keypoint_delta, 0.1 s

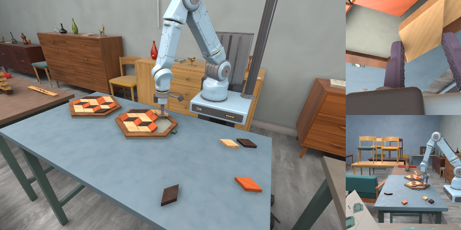R -45 410 765, 0 100 0, -4 0 100, 41. Base. Camera 469, 1 49 87, 100 -2 0

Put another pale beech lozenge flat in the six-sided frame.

R499509500501501510501501491 B500500500
